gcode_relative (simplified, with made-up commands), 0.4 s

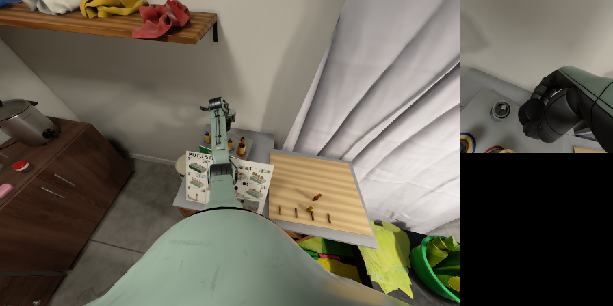R 833 -11 962, -1 0 -100, 86 -51 -1, 47, tips 20 24 149, 31 89 150, 8 91 150, -13 51 67. Base. Camera 104 28 1648, 60 -6 -80, -7 -100 2

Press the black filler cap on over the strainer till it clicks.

G91 G1 X23.8 Y39.0 Z-22.9 A0.0 B0.0 C0.0 S32.2
